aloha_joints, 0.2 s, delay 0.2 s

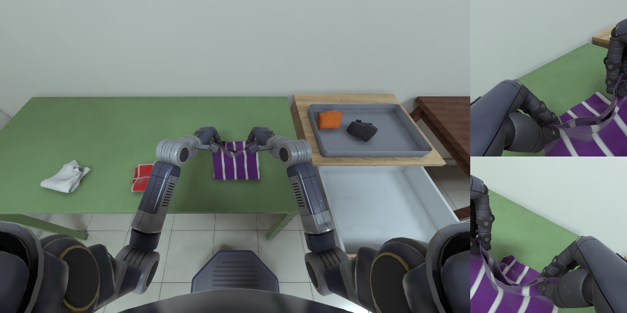R joints 16 12 -29 101 18 -58 9, 529 -58 932, 18 35 -92, 96 14 25, 0, tips 15 42 125, 21 54 126, 5 53 126, -13 47 121, -28 49 109. L joints 27 13 -41 101 19 -57 12, 530 64 932, 18 -35 -92, -96 13 -24, 0, tips 15 -40 125, 22 -51 126, 5 -51 126, -13 -47 121, -28 -48 109. Torso joints 642. Base. Head 0 56. Camera 103 0 1491, 56 0 -83, 0 -100 0
[0.467, 0.231, -0.709, 1.758, 0.328, -1.002, 0.205, 0.00, 0.015, -0.040, 0.125, 0.022, -0.051, 0.126, 0.005, -0.051, 0.126, -0.013, -0.047, 0.121, -0.028, -0.048, 0.109, 0.273, 0.204, -0.499, 1.757, 0.309, -1.007, 0.159, 0.00, 0.015, 0.042, 0.125, 0.021, 0.054, 0.126, 0.005, 0.053, 0.126, -0.013, 0.047, 0.121, -0.028, 0.049, 0.109, 0.642, 0.000, 0.000, 0.000, -0.001, 0.978]

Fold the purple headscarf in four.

[0.423, 0.351, -0.699, 1.653, 0.382, -1.072, 0.268, 0.00, 0.020, -0.076, 0.106, 0.018, -0.030, 0.116, 0.005, -0.041, 0.120, -0.013, -0.047, 0.121, -0.028, -0.048, 0.109, 0.255, 0.314, -0.491, 1.655, 0.349, -1.089, 0.202, 0.00, 0.020, 0.077, 0.106, 0.019, 0.031, 0.116, 0.005, 0.042, 0.120, -0.013, 0.047, 0.121, -0.028, 0.049, 0.109, 0.641, 0.000, 0.000, 0.000, -0.001, 0.978]
